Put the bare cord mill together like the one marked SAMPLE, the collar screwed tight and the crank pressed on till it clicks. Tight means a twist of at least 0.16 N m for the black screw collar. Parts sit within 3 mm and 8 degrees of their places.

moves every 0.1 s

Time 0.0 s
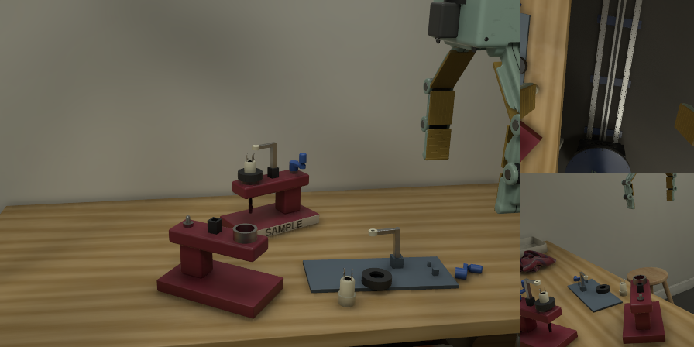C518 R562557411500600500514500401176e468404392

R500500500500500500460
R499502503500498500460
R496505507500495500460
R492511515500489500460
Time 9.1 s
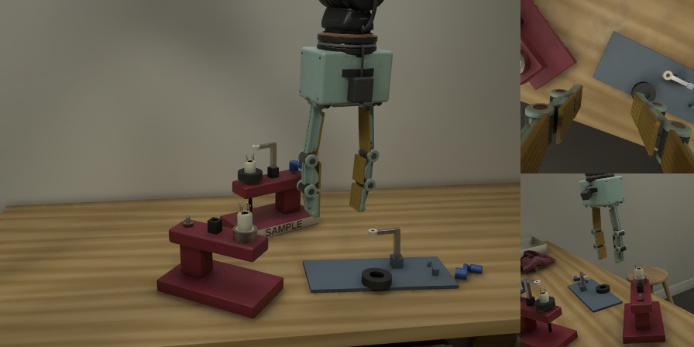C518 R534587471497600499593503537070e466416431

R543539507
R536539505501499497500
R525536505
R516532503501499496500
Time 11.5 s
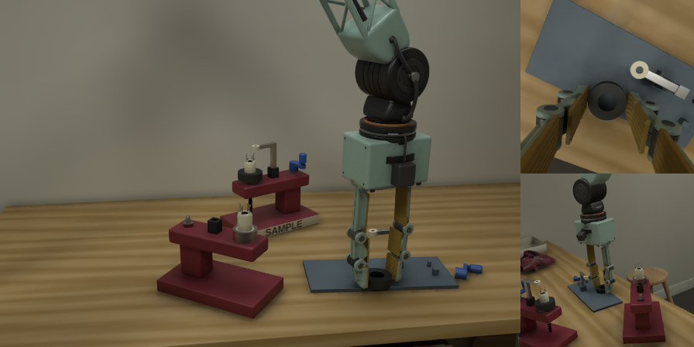C518 R551619474500600500592500539051e485444438

R500500500500500500460
R500500500500500500490
R500500500500500500490
R500500500500500500490
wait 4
R500493500
R499484500500499500500
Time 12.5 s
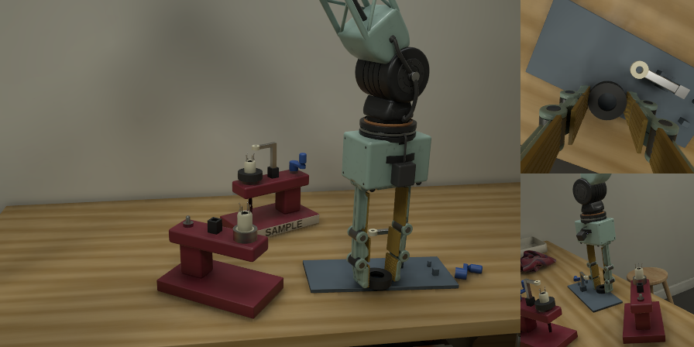C518 R551618474500600500592500539050e484443438

R492471498500494500500
R484463497500487500500
R471456495500478501500
R461454494499470501500
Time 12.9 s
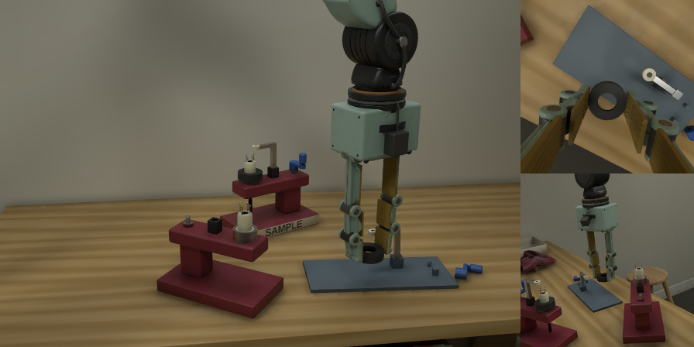C518 R544604473501600501583498555050e476429435

R453455492499464502500
R450458492499461502500
R448461491498459503500
R447464491498459503500
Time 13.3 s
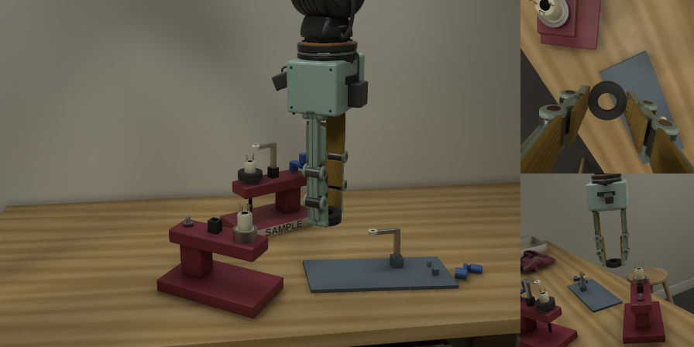C518 R524586469503600501541498591050e459409430

R447467491498459503500
R449470491498460503500
R453476492498463503500
R459483493499468503500
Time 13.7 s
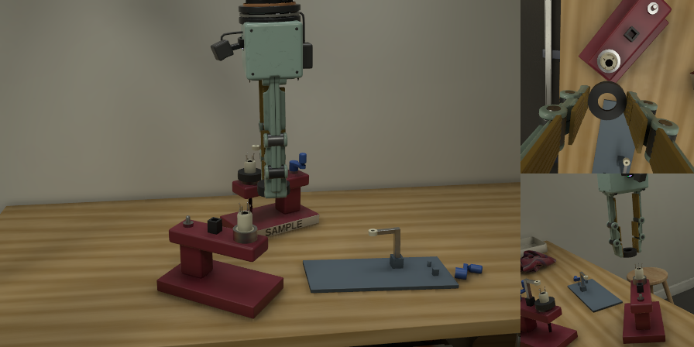C518 R503573466503600501485500599050e442394425

R470498495499476503500
R482510497499485503500
R492516499499493502500
R497513499
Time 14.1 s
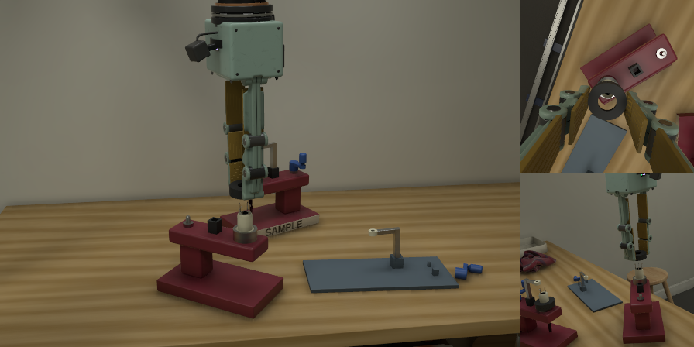C518 R494574464501600500461500592050e439393425

R499507500
hold
R500500500
hold
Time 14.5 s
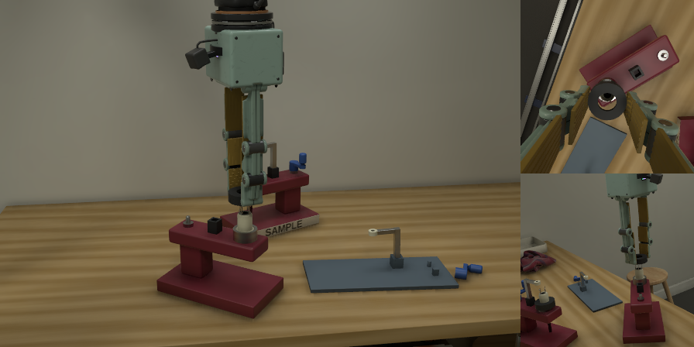C518 R494577464500600500461500592050e440394426

R500501500
R500505500
R501509500
R501513500
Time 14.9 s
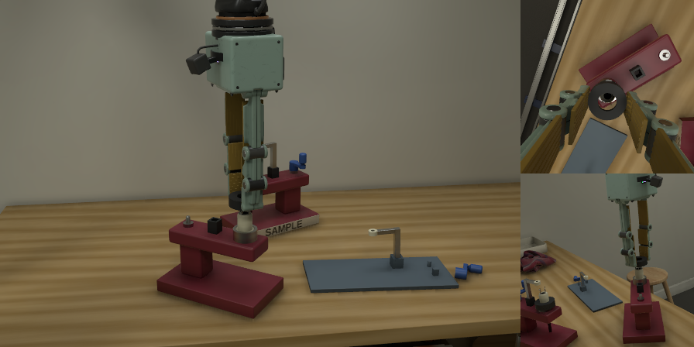C518 R494579464500600500461500592050e441395427

R500513500
R500514500
R500513500
R500516500
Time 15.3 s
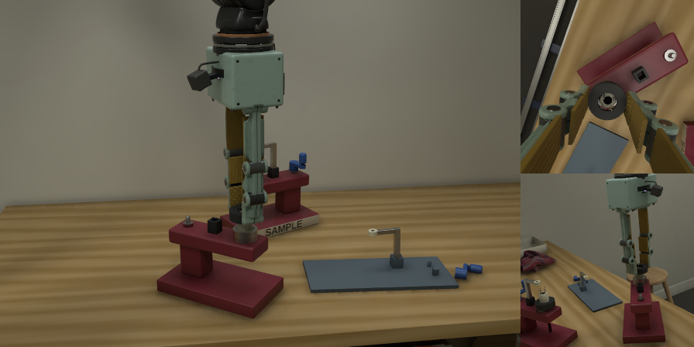C518 R494585464500600500461500592050e445398429

R500517500
R500514500
R500508500
R500504500
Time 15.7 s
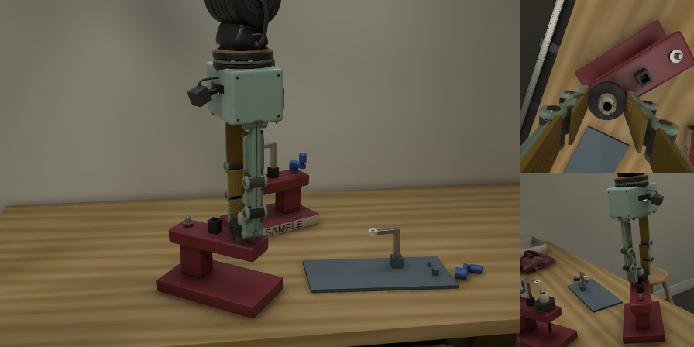C518 R494590464500600500461500592050e448402432

hold
hold
R500501500500517500500
R501501500500534500500
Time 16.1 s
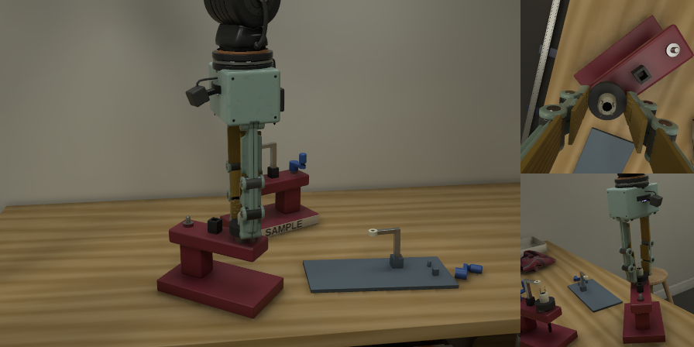C518 R494590464500600500469500595050e448402432

R501500500501542500500
R501500500501542500500
R501500500500542500500
R501500500500542500500
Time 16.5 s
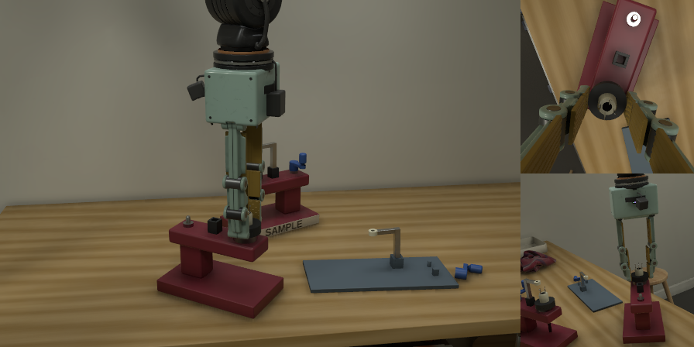C518 R494590464500600500537500593050e448402432

R501500500500542500500
R501500499500542500500
R501500499500542500500
R500500500500542500500
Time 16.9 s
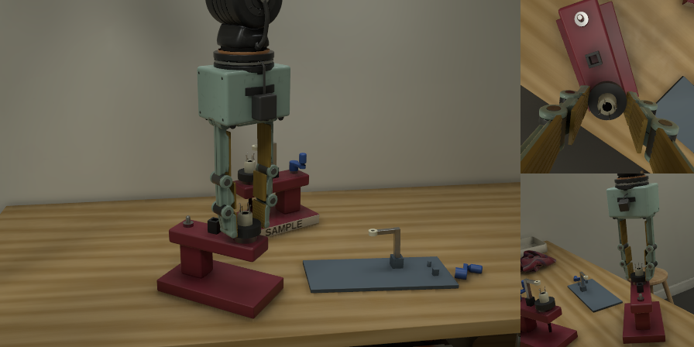C518 R494590464500600500584500554050e448402432

R500500500500542500500
R500500500500542500500
R501500499500542500500
R501500499500541500500
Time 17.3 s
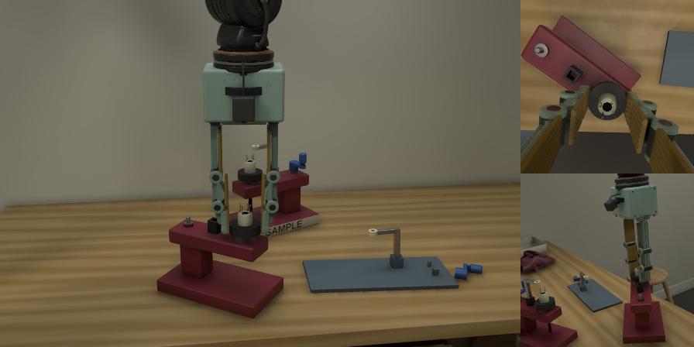C518 R494590464500600500600500495050e448402432

R501500499500541500500
R500500500500542500500
R500500500500542500500
R500500500500541500500
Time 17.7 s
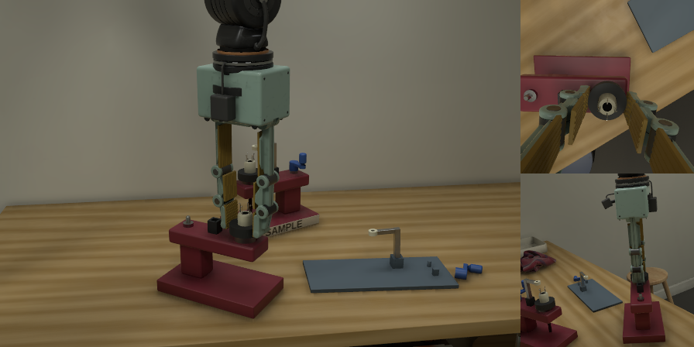C518 R494590464500600500583500444050e448402432

R500500500500541500500
R501500499500542500500
R501500500500542500500
R500500500500541500500
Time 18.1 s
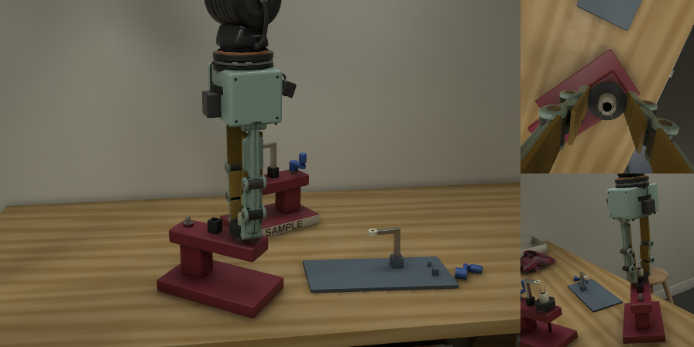C518 R494591464500600500528500404050e448402432

R500500500500541500500
R500500500500542501500
R500500500500542501500
R500500500500542500500
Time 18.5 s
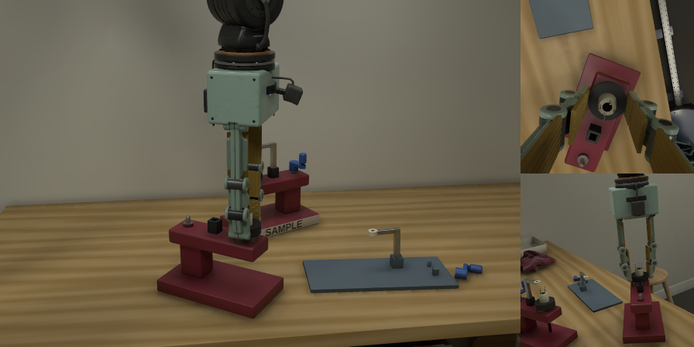C518 R494591464499600500467500405050e449402432

R500500500500541499500
R500500500500541500500
R500500500500542501500
R500500500501542501500
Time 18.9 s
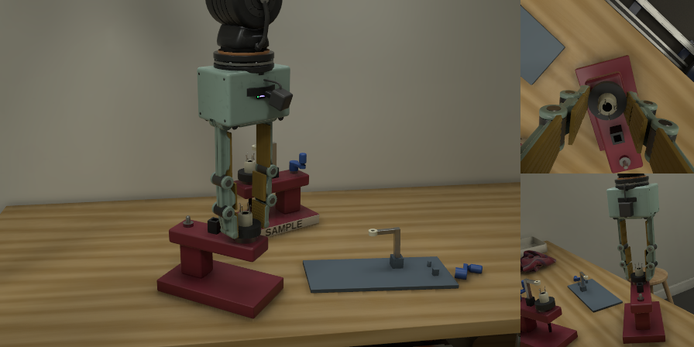C518 R494591464500600501419500442050e449402432

R500500500500542500500
R501500500499541500500
R500500500500541500500
R500500500501542500500
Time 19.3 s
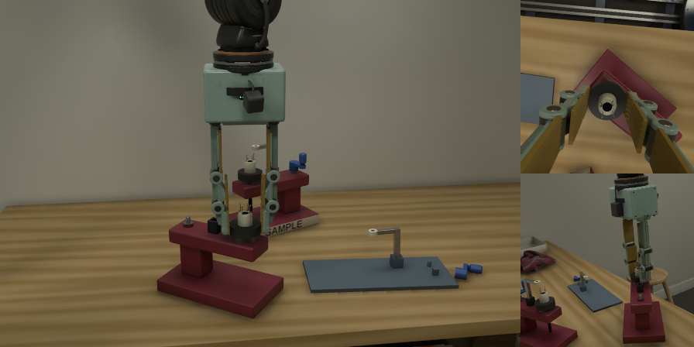C518 R494591464500600500400500499050e448402432

R500500500501542500500
R501500500499542501500
R501500500500541501500
R500500500501537500500
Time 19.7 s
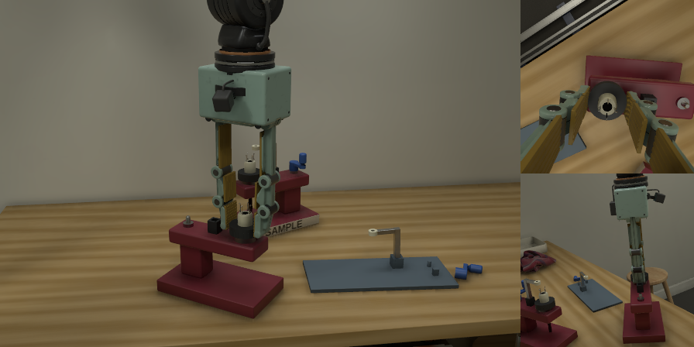C518 R494591464499600499414500551050e449402432

R500500500501521499500
R501500500500507500500
hold
hold
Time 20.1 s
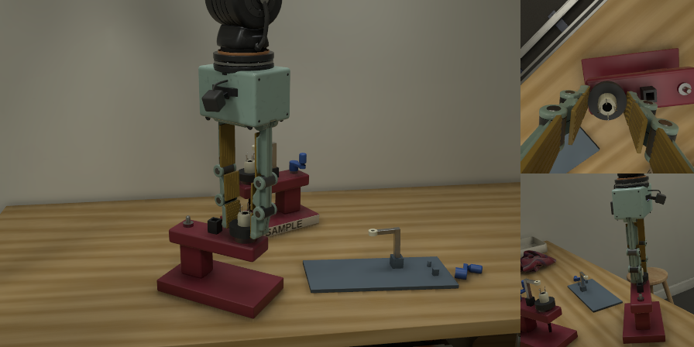C518 R494591464500600500425500566050e449402432

R501500500500501500510
R501500500500501500509
hold
hold
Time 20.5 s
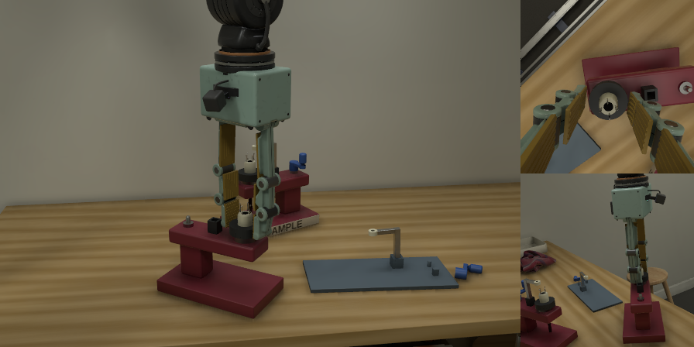C518 R494591464500600500426500567059e449402432

hold
hold
R499500500500482500500
R499500500500465500500
R500500500500458500500
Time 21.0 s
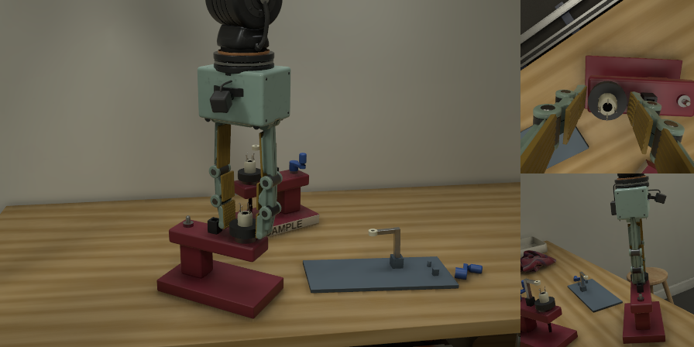C518 R494591464500600500412500547059e449402432

R500500500500458500500
R500500500500458500500
R500500500500458500500
R500500500500458500500
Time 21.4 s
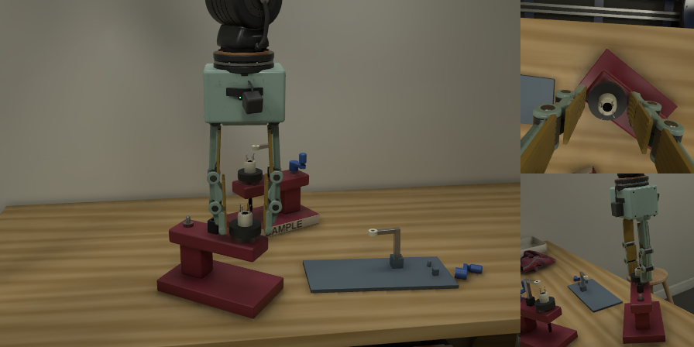C518 R494591464500600500401500486059e449402432

R500500500500458500500
R500500500500458500500
R500500500500458500500
R500500500500458500500
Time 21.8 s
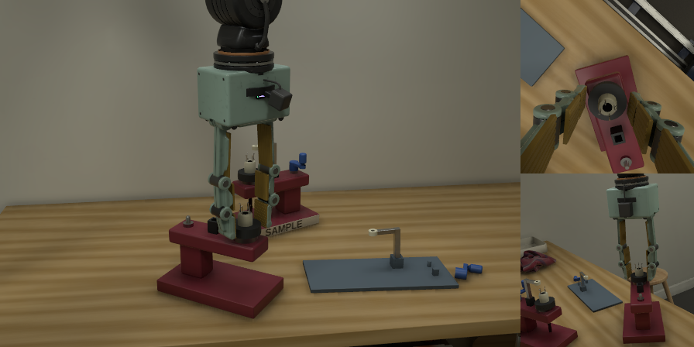C518 R494591464500600500428500431059e449402432

R500499500500458500500
R500499500500459500500
R500500500500458500500
R500500500500458500500
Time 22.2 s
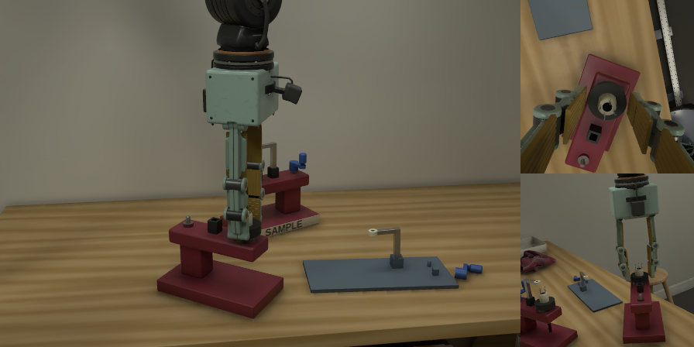C518 R494590464500600500482500402059e448402432

R500500500500458500500
R500500500500458500500
R500500500500458500500
R500500500500459500500
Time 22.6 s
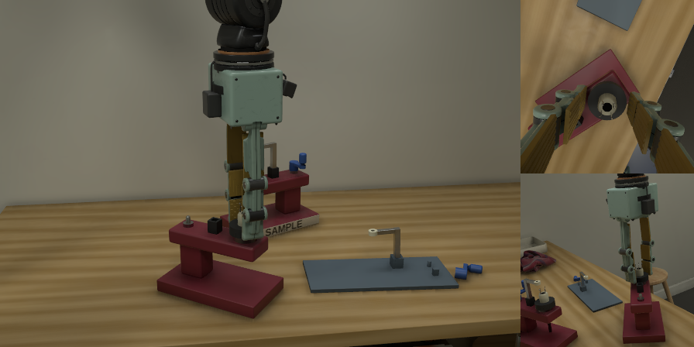C518 R494590464500600500536500407059e448402432

R500500500500459500500
R501500500500458500500
R500500500500458500500
R500499500500458500500
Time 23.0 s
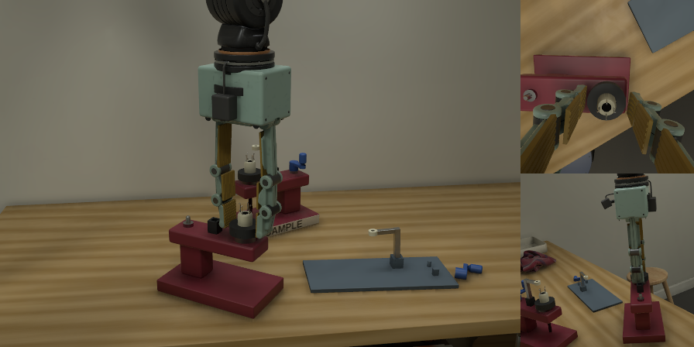C518 R494590464500600500583500445059e448402432

R500500500500458500500
R500500500500458500500
R500500500500459500500
R500499500500459500500
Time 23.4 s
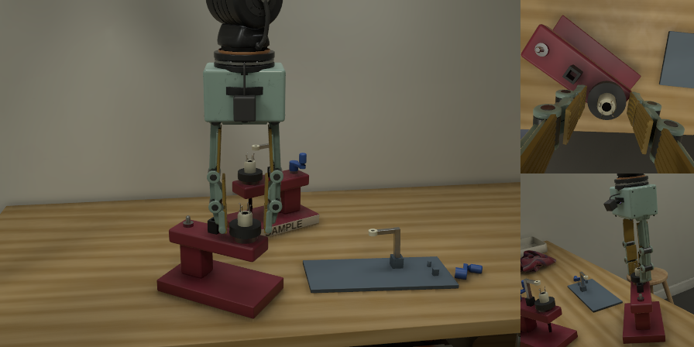C518 R494590464500600500599500511059e448402432

R500500500500458500500
R500500500500466500460
R500500500500482500460
R500500500500495500460
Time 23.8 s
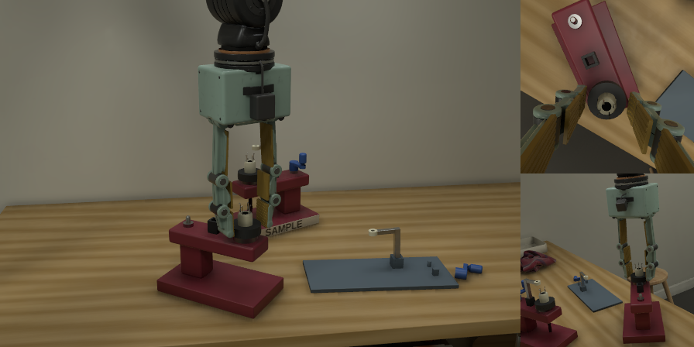C518 R494590464500600500583500555056e448402432

R500500500500500500460
R500500500500501500490
R500500500500501500490
R500500500500501500490
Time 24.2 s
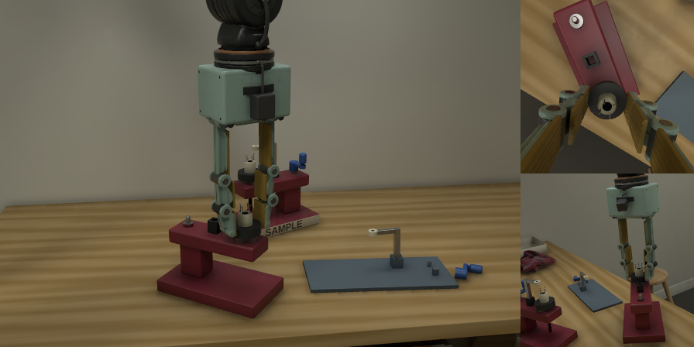C518 R494590464500600500583500555050e448402432

hold
hold
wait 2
R500500500500517500500
R500501500500534500500
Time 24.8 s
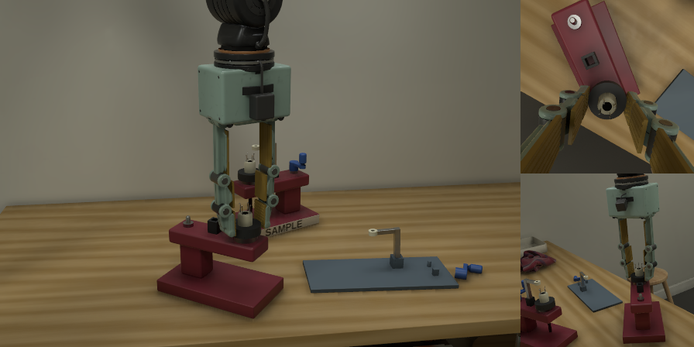C518 R494590464500600500588500547050e448402432

R500501500500542500500
R500501500500542500500
R500501500500543500500
R500501500500542500500
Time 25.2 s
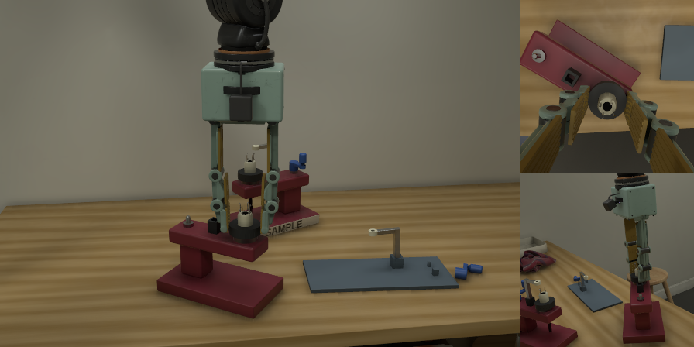C518 R494590464500600500599500486050e448402432

R500501500500542500500
R500501500500542500500
R500501500500542500500
R500501500500542500500
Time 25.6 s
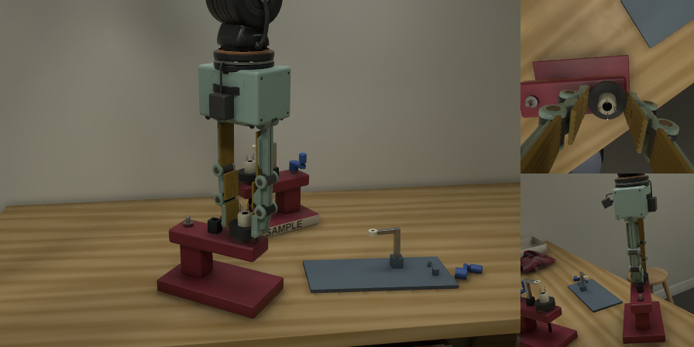C518 R494590464500600500578500437050e448402431

R500501500500542500500
R500501500500542500500
R500501500500542500500
R500501500500542500500
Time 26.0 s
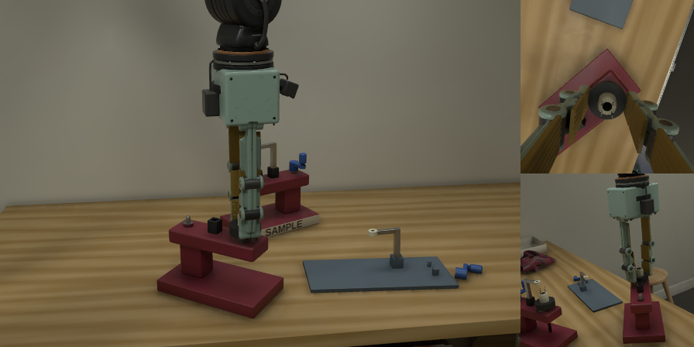C518 R494590464500600500519500402050e448402431

R500501500500542500500
R500501500500542500500
R501501500500543500500
R501501500500542500500
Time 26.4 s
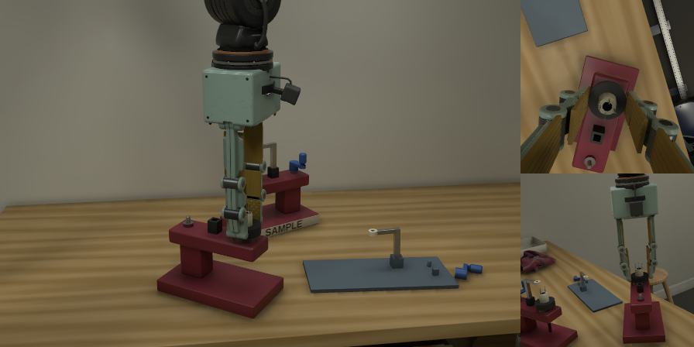C518 R494590464500600500457500410050e448402432

R501501500500542500500
R500501500500542500500
R500501500500542500500
R501501500500542501500
